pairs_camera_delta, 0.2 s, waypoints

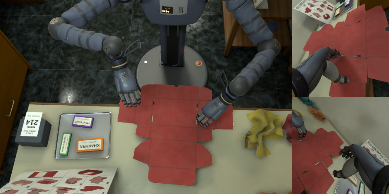R -47 -6 1125, 14 55 82, 32 76 -56, 60, tips 15 9 125, 21 84 125, 4 84 125, -12 85 122, -27 87 109. L 279 78 1253, 7 42 91, 87 -47 15, 85, tips 15 4 124, 21 -96 126, 4 -96 125, -12 -97 122, -28 -96 107. Base. Camera 1218, -7 -42 -90

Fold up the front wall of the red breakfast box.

R: position x=+25 y=-50 z=+85 rotation rx=-10.7 ry=-3.7 rz=-22.8 grip=-1 thumb thumb_x=+0 thumb_y=+0 thumb_z=+0 index index_x=+0 index_y=-1 index_z=+0 middle middle_x=+0 middle_y=+0 middle_z=+0 ring ring_x=+0 ring_y=-1 ring_z=+0 little little_x=+0 little_y=+0 little_z=+0 | L: position x=-86 y=-3 z=+11 rotation rx=+1.1 ry=+6.3 rz=+13.7 thumb thumb_x=+0 thumb_y=-1 thumb_z=+0 index index_x=+0 index_y=+0 index_z=+0 middle middle_x=+0 middle_y=+1 middle_z=+0 ring ring_x=+0 ring_y=+0 ring_z=+0 little little_x=+0 little_y=-2 little_z=-1 | base forward=+0 left=+0 turn_left=+0.0
